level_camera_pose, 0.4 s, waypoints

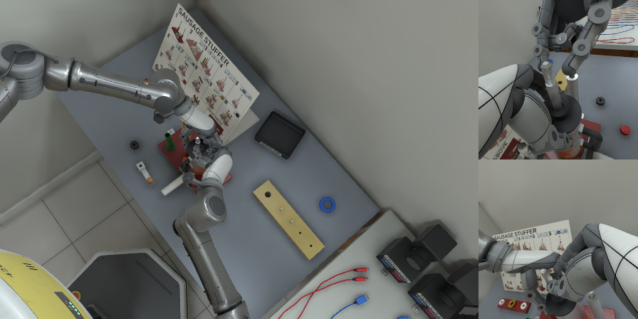R -34 1057 381, -49 57 65, 80 0 60, 7, tips 16 34 135, 17 66 136, 7 47 80, -11 43 71. L -46 1148 400, -7 91 -41, -98 0 19, 56, tips 13 -14 134, 28 -85 135, 7 -86 135, -11 -47 60. Base. Camera 1340, 6 95 31, 100 -7 0
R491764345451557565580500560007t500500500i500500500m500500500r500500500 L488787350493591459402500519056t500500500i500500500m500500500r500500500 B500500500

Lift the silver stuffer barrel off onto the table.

R489764349452558566581500559007 L488789350492591460402500519041t506449483i495527493m499526492r500501502
